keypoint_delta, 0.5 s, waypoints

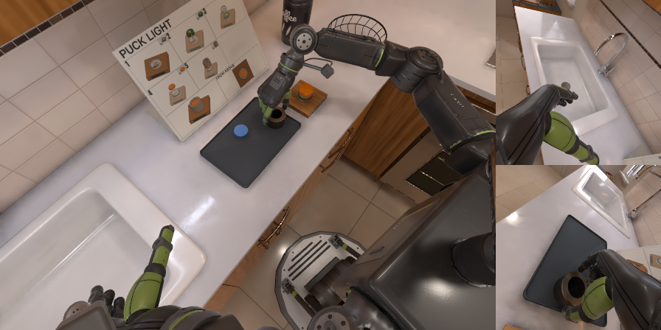R 51 642 490, 0 100 0, -72 0 -69, 46, tips 15 5 124, 15 89 125, 7 44 74, -10 40 66, -21 39 59. L -161 333 28, -35 56 75, 75 -32 59, 96, tips 15 12 123, 21 -106 124, 4 -106 125, -13 -107 122, -28 -104 102. Base. Camera 684, -5 90 44, 100 5 0

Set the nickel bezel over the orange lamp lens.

R500504500492500493507500507t500504500i500490500m500500500r500500500l500500500 L500500500 B500500500
